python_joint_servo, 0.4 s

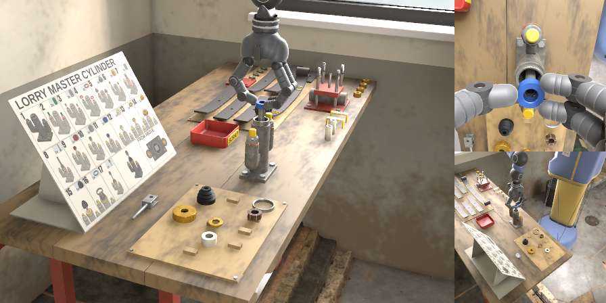R joints 117 33 -119 111 -71 16 6, 723 -167 176, 0 -2 -100, -93 36 0, 21, tips 0 -24 158, 15 19 160, -15 20 160. Torso joints 684. Base. Camera 775 1106 629, 2 -91 -41, -100 -3 2
arm.servo_j([2.034, 0.578, -2.072, 1.929, -1.238, 0.272, 0.098])
arm.gripper.move(0.021)
arm.move_thumb(0.000, -0.024, 0.158)
arm.move_index(0.015, 0.019, 0.160)
arm.move_middle(-0.015, 0.020, 0.160)
torso.move(0.684)
base.move(0.000, 0.000, 0.000)

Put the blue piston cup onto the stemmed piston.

arm.servo_j([2.029, 0.576, -2.079, 1.928, -1.231, 0.266, 0.099])
arm.gripper.move(0.018)
arm.move_thumb(0.000, -0.023, 0.158)
arm.move_index(0.015, 0.018, 0.159)
arm.move_middle(-0.015, 0.019, 0.159)
